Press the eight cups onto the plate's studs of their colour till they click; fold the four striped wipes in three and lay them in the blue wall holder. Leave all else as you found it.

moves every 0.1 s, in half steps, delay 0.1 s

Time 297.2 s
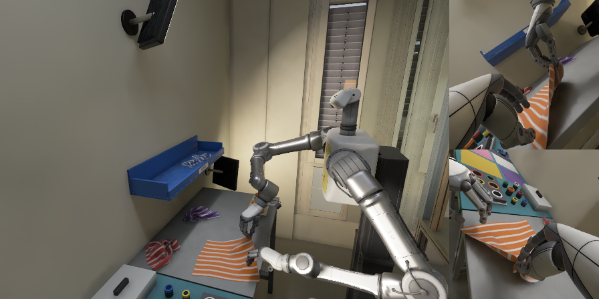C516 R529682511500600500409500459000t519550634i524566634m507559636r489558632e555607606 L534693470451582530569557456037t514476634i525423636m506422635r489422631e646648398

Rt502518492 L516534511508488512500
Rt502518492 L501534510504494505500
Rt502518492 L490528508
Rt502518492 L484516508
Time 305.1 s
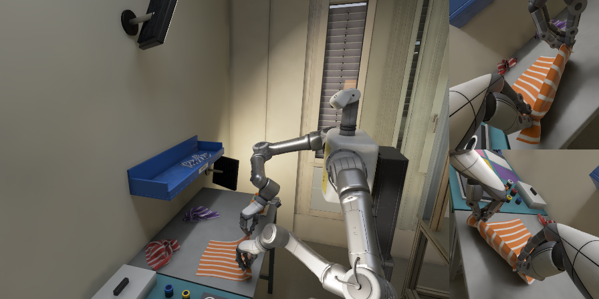C516 R529680513499600500406499465000t519550634i524566635m507559636r489558632e555607607 L521691471494600504586507450000t517457635i528447635m506447635r489449632e596638384

R499490509501506502500t502518492 L475452494t503475490
R499490509501506502500t502518492 L475456494500504500500t503475490
R498492507499506503500t502518492 L477460493t503475490
R500492506t502518492 L484468495498504501500t503475490
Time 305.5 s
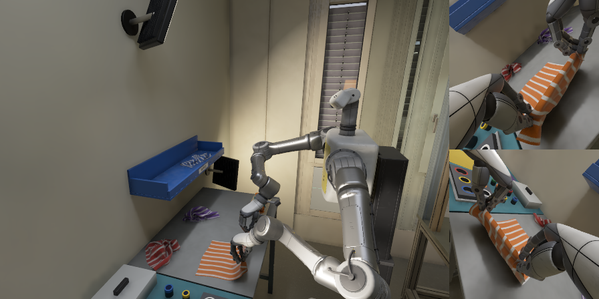C516 R528678514498600499405498469000t519551633i524567635m507559636r489558632e555606608 L516682470494600504584507447000t517457635i528447636m506447635r489449632e589630380

R501494508501504502500t502518492 L490476495t503475490
Rt502517492 L494484496t503475490
Rt502517492 Lt503476490
Rt501517492 Lt503476490
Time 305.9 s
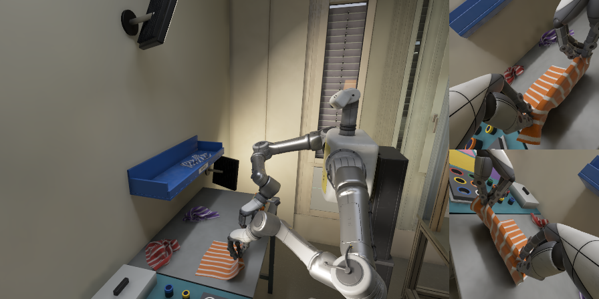C516 R528677514497600499404497471000t519551633i524568635m507560636r489558632e555606608 L514677469494600504584507446000t517456635i528446636m506447635r489449632e585625379

Rt501517492 L501500497t503476490
Rt501517492 Lt503476490
Rt501517492 Lt503476490
Rt501517492 Lt503476490
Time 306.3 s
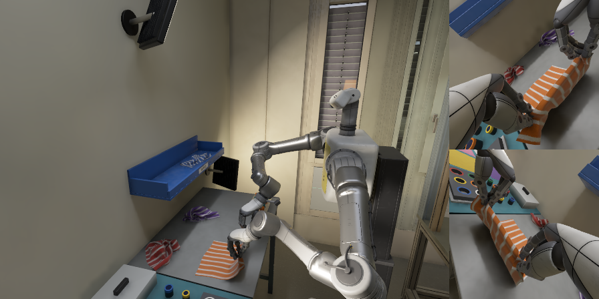C516 R528677514497600499404497471000t519551633i524568635m507559636r489558632e555606608 L514677470494600504584507446000t517456635i528446636m506447635r489449632e585625379

Rt501517492 Lt503476490
Rt501517492 Lt503476490
Rt501517492 Lt503476490
Rt501517492 Lt503476490
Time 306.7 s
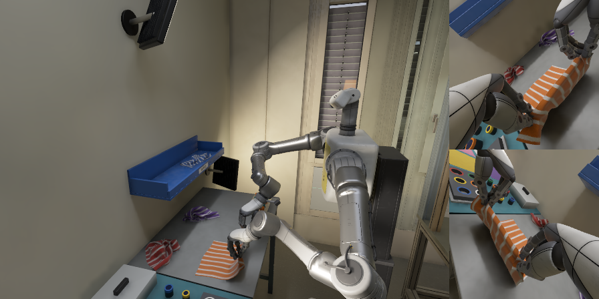C516 R528677514497600499404497471000t519551633i524568635m507559636r489558632e555606608 L514677470494600504584507446000t517456635i528446636m506447635r489449632e585625379

Rt501517492 Lt503476490
Rt501517492 Lt503476490
Rt501517492 Lt503476490
Rt501517492 Lt503476490
Rt501517492 Lt503476490
Rt501517492 Lt503476490
Rt501517492 Lt503476490
Rt501517492 Lt503476490
Rt501517492 Lt503476490
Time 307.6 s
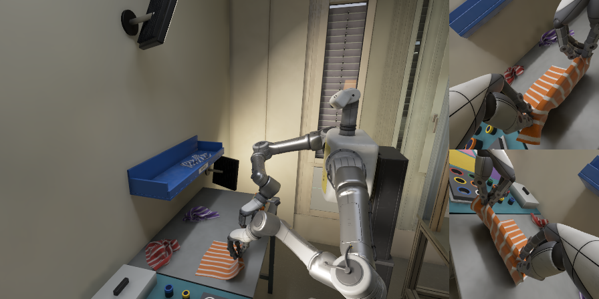C516 R528677514497600499404497471000t519551633i524568635m507559636r489558632e555606608 L514677470494600504584507446000t517456635i528446636m506447635r489449632e585625379

Rt501517492 Lt503476490
Rt501517492 Lt503476490
Rt501517492 Lt503476490
Rt501517492 Lt503476490
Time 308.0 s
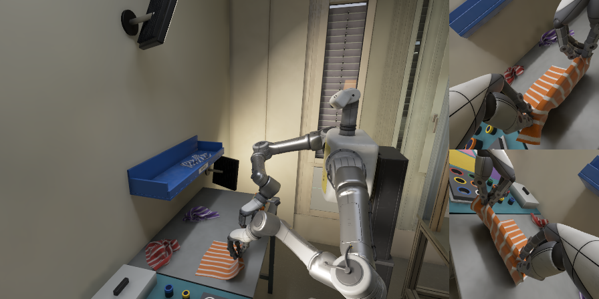C516 R528677514497600499404497471000t519551633i524568635m507559636r489558632e555606608 L514677470494600504584507446000t517456635i528446636m506447635r489449632e585625379

Rt501517492 Lt503476490
Rt501517492 Lt503476490
Rt501517492 Lt503476490
Rt501517492 Lt503476490
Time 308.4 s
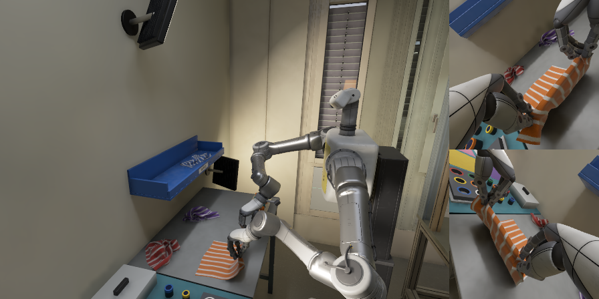C516 R528677514497600499404497471000t519551633i524568635m507559636r489558632e555606608 L514677470494600504584507446000t517456635i528446636m506447635r489449632e585625379

Rt501517492 Lt503476490
Rt501517492 Lt503476490
Rt501517492 Lt503476490
Rt501517492 Lt503476490
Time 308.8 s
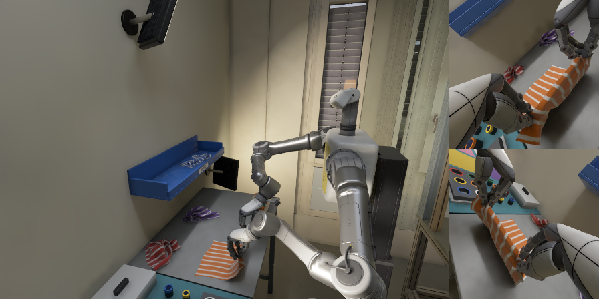C516 R528677514497600499404497471000t519551633i524568635m507559636r489558632e555606608 L514677470494600504584507446000t517456635i528446636m506447635r489449632e585625379

Rt501517492 Lt503476490
Rt501517492 Lt503476490
Rt501517492 Lt503476490
Rt501517492 Lt503476490
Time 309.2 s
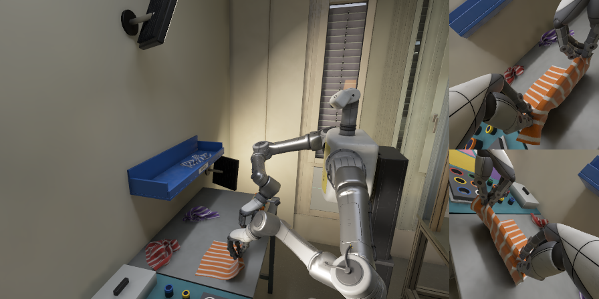C516 R528677514497600499404497471000t519551633i524568635m507559636r489558632e555606608 L514677470494600504584507446000t517456635i528446636m506447635r489449632e585625379

Rt501517492 Lt503476490
Rt501517492 Lt503476490
Rt501517492 Lt503476490
Rt501517492 Lt503476490
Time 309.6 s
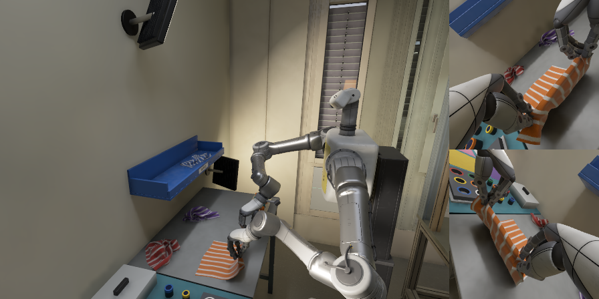C516 R528677514497600499404497471000t519551633i524568635m506559636r489558632e555606608 L514677470494600504584507446000t517456635i528446636m506447635r489449632e585625379

Rt501517492 Lt503476490
Rt501517492 Lt503476490
Rt501517492 Lt503476490
Rt501517492 Lt503476490
Rt501517492 Lt503476490
Rt501517492 Lt503476490
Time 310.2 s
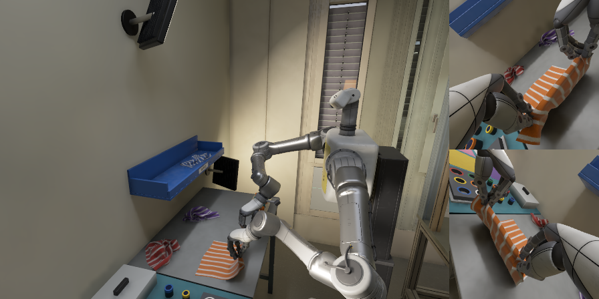C516 R528677514497600499404497471000t519551633i524568635m507559636r489558632e555606608 L514677470494600504584507446000t517456635i528446636m506447635r489449632e585625379

Rt501517492 Lt503476490
Rt501517492 Lt503476490
Rt501517492 Lt503476490
Rt501517492 Lt503476490
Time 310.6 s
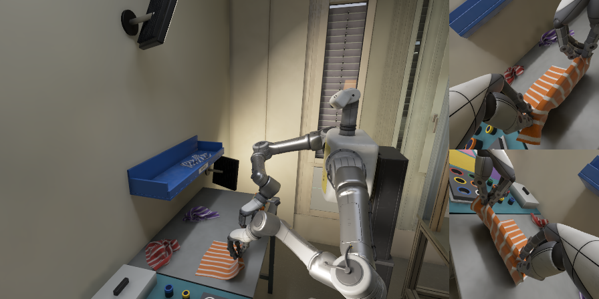C516 R528677514497600499404497471000t519551633i524568635m507559636r489558632e555606608 L514677470494600504584507446000t517456635i528446636m506447635r489449632e585625379

Rt501517492 Lt503476490
Rt501517492 Lt503476490
Rt501517492 Lt503476490
Rt501517492 Lt503476490
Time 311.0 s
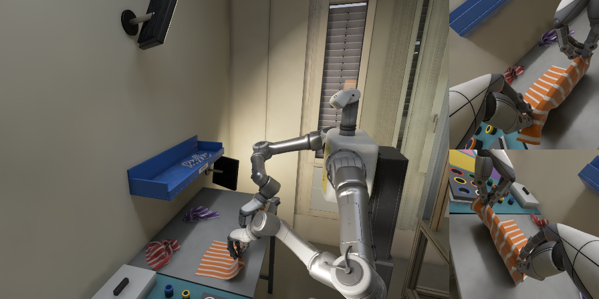C516 R528677514497600499404497471000t519551633i524568635m507559636r489558632e555606608 L514677470494600504584507446000t517456635i528446636m506447635r489449632e585625379

Rt501517492 Lt503476490
Rt501517492 Lt503476490
Rt501517492 Lt503476490
Rt501517492 Lt503476490
Rt501517492 Lt503476490
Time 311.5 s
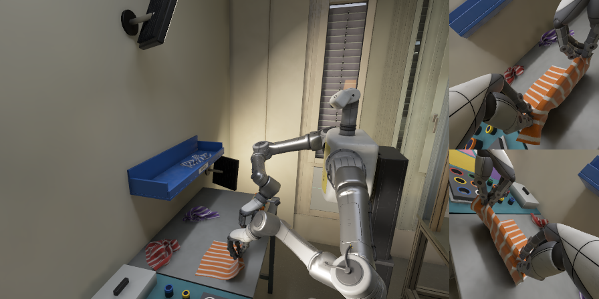C516 R528677514497600499404497471000t519551633i524568635m507559636r489558632e555606608 L514677470494600504584507446000t517456635i528446636m506447635r489449632e585625379

Rt501517492 Lt503476490
Rt501517492 Lt503476490
Rt501517492 Lt503476490
Rt501517492 Lt503476490
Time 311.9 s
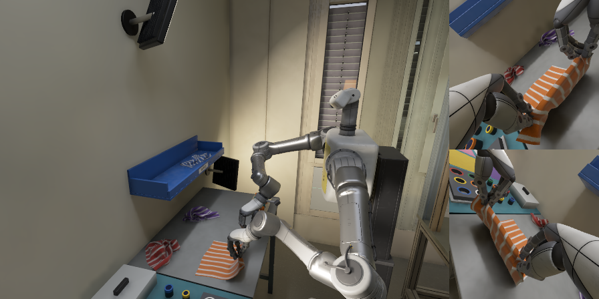C516 R528677514497600499404497471000t519551633i524568635m507559636r489558632e555606608 L514677470494600504584507446000t517456635i528446636m506447635r489449632e585625379

Rt501517492 Lt503476490
Rt501517492 Lt503476490
Rt501517492 Lt503476490
Rt501517492 Lt503476490
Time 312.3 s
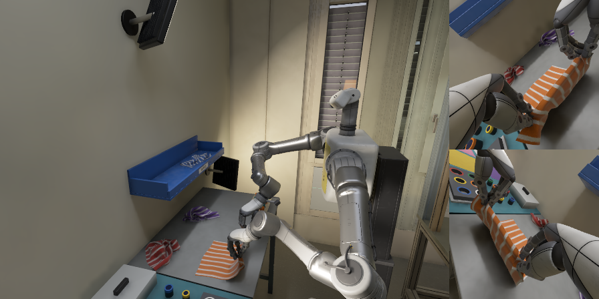C516 R528677514497600499404497471000t519551633i524568635m507559636r489558632e555606608 L514677470494600504584507446000t517456635i528446636m506447635r489449632e585625379

Rt501517492 Lt503476490
Rt501517492 Lt503476490
Rt501517492 Lt503476490
R497486505501502502500t501517492 L496486501t503476490
R489468506499504504500t501517492 L488468508501498502500t503476490
R478444509499508504500t501517492 L477446514t503476490
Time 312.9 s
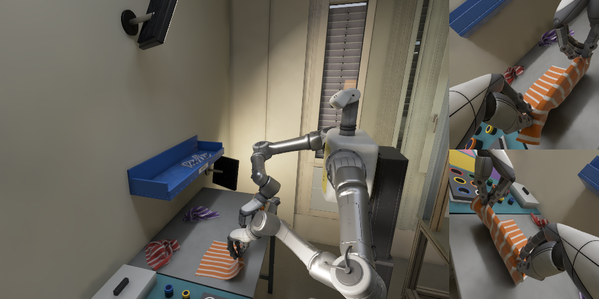C516 R527676514496600499404496472000t519551633i524568635m506559636r489558632e555606608 L513677470494600504584507446000t517456635i528446636m506447635r489449632e584624379

R469428515500510506500t501517492 L471428520501498502500t503476490e447466505
R463418516498508507500t501517492 L466418524501498504500t503476490e441460507
R462416519498508507500t501517492 L461414523501496504500t503476490
R461416523500508506500t501517492e498454513 L461414523501498504500t503476490
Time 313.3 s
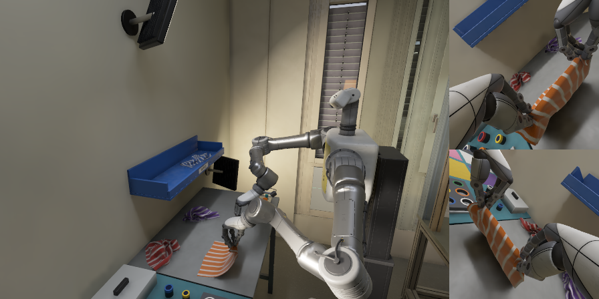C516 R521663516492600498403492477000t519551633i524567635m506559636r489558632e554597609 L507663473493600504585509447000t517456635i528446636m506447635r489449632e575619380

R461418523500506506500t501517492 L461414523504498505500t503476490
R461418523499506504500t501517492 L463416521504498505500t503476490
R463416521499506504500t501517492 L463416521502498506500t503476490
R461416523500508506500t501517492 L461416521502500506500t503476490
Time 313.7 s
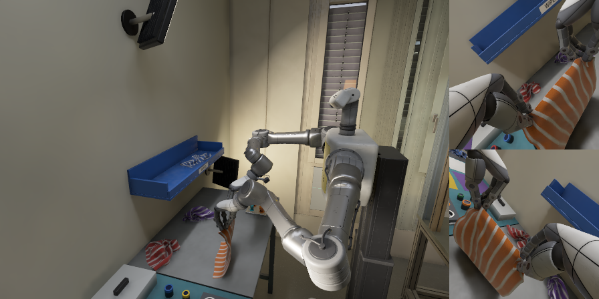C516 R512646521488599498402488482000t519551633i524567635m506559636r489558632e554587613 L498646478490599506585512449000t517456635i528446636m506447635r489449632e564611383

R461416523500508506500t501517492 L461416523504498505500t503476490
R463416523498506507500t501517492 L465416522504498505500t503476490
R468416523497506505500t501517492 L468414523504498505500t503476490
R472414524500506506500t501517492e508460512 L470412523502500506500t503476490
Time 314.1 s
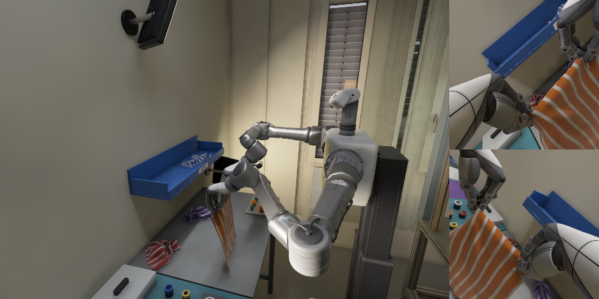C516 R503629525484599498402484487000t519551633i524567635m506559636r489558632e554576615 L490629482486599508585516450000t517456635i528446636m506447635r489449632e554605387

R475412525500506506500t501517492e506464506 L474410523502500506500t503476490
R477412525500506506500t501517492e509458509 L476412523504498507500t503476490
R478410524500506506500t501517492e509456508 L480410523504498507500t503476490
R481412525501506508500t501517492e511456507 L483410525503498508500t503476490
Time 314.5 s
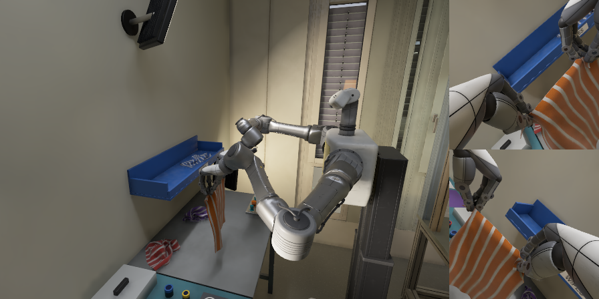C516 R497611530480598499402480491000t519551633i524567635m506559636r489558632e556567617 L483612487483598510585520452000t517456635i528446636m506447635r489449632e545597392

R483410525499506509500t501517492e513454506 L483408525503500508500t503476490
R483412525499506509500t501517492e512458504 L483412525504500507500t503476490
R483410525500506506500t501517492e511460503 L483410525504498507500t503476490
R481410525500506506500t501517492e511462501 L483408525504498507500t503476490
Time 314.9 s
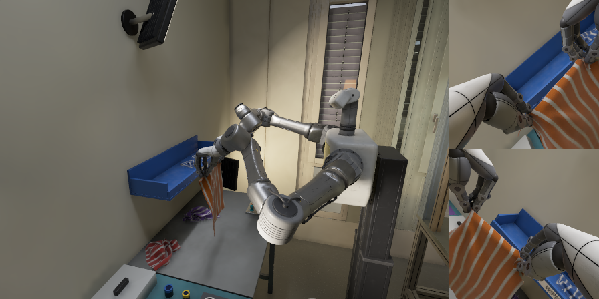C516 R492593534475597499403475496000t519551633i524567635m506559636r489558632e559557619 L478593492478597512584525453000t517456635i528446636m506447635r489449632e538590398

R483410525501506508500t501517492e510464499 L483410525502500506500t503476490
R483412525501506508500t501517492 L482410523503500508500t503476490
R484410527501506508500t501517492 L483410525504498507500t503476490
R484410527501506508500t501517492 L485410524504498507500t503476490
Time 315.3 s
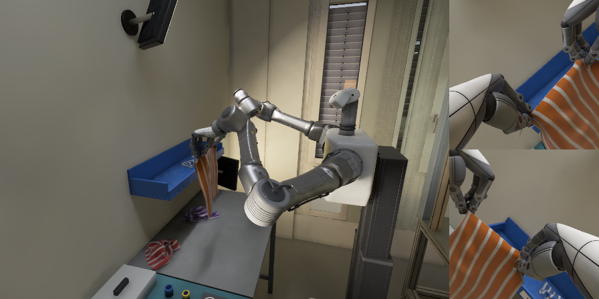C516 R487575539471596501404471500000t519551633i524566635m506559636r489558632e561549619 L474575497474596514584529454000t517456635i528446636m506447635r489449632e530582406

R483410525501506508500t501517492 L483410525504500507500t503476490
R481412525499506509500t501517492 L481412525503498508500t503476490
R476416529499506509500t501517492 L476414529503498508500t503476490
R468424536501506508500t501517492 L470420535505498509500t503476490
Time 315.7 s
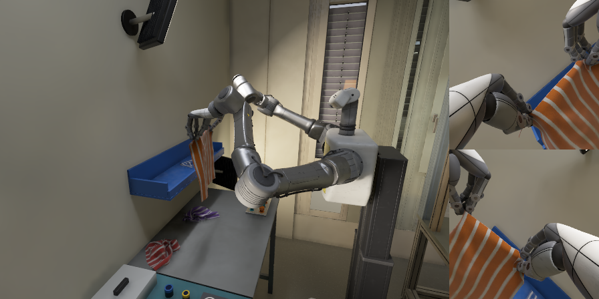C516 R483556544466594502406466504000t519551633i524566635m506559636r489558632e564540617 L469557502470594516583534455000t517456635i528446636m506447635r489449632e524574415

R459430543501506510500t501517492 L459430541505498509500t503476490
R451442548500508513500t501517492 L450442546506498511500t503476490
R443454551500508513500t501517492 L443454551506496511500t503476490
R439470552501506510500t501517492 L439468550504496511500t503476490
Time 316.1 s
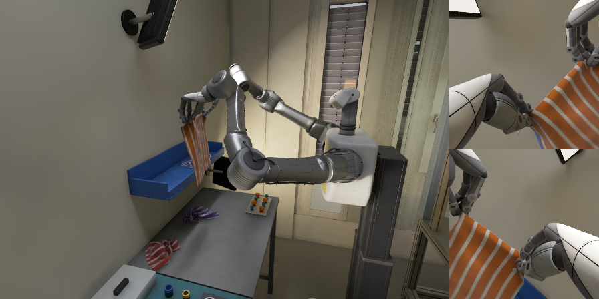C516 R473542552461592504409460508000t519551633i524566635m506559636r489558632e565535615 L460542510465592518582539458000t517456635i528446636m506447635r489449632e518566428

R436480549502504512500t501517492 L436480549504496511500t503476490
R437490544502504512500t501517492 L437490544506498511500t503476490
R439498539501504510500t501517492 L439496539506498511500t503476490
R442506536501504510500t501517492 L441504532504498511500t503476490
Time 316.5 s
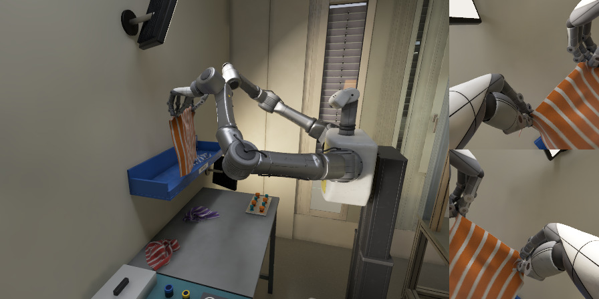C516 R459537562455589506412455511000t519551633i524566635m506559636r489558632e564535613 L446537520460589520580545460000t517456635i528447636m506447635r489449632e514564440

R443510532501502510500t501517492e477530480 L442510530503498509500t503476490
R444516529501500508500t501517492 L442516528504500507500t503476490
R446518528501500508500t501517492 L444518527504500507500t503476490
R446520527501500508500t501517492 L445518525503500509500t503476490
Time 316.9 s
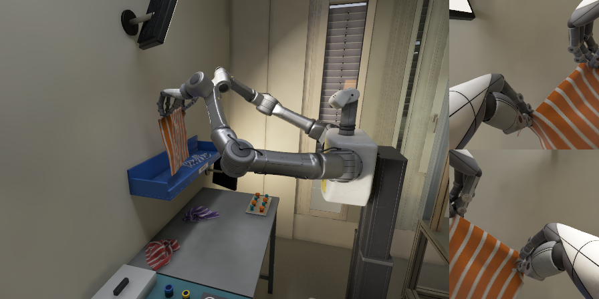C516 R447539568451587507414450511000t519551633i524566635m506559636r489558632e560539609 L433539526455587522578550462000t517456635i528447636m506447635r489449632e512565449

R447520526501500508500t501517492 L447520524503500509500t503476490
R453520522501500508500t501517492 L450518521t503476490
R458516518501500508500t501517492 L458516518504500505500t503476490e496502533
R468512517t501517492 L467512515504500505500t503476490
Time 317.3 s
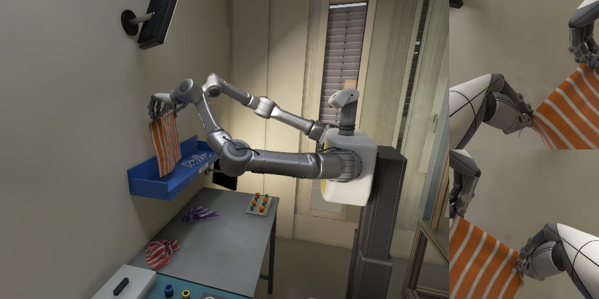C516 R435543573447585507416447511000t519551633i524566635m506559636r489558632e557543604 L421543531452585523576553463000t517456635i528447636m506447635r489449632e511567456

R478510511t501517492 L478510509502498506500t503476490
R492506507501500504500t501517492 L489506506t503476490
Rt501517492 L499502503t503476490
Rt501517492 Lt503476490
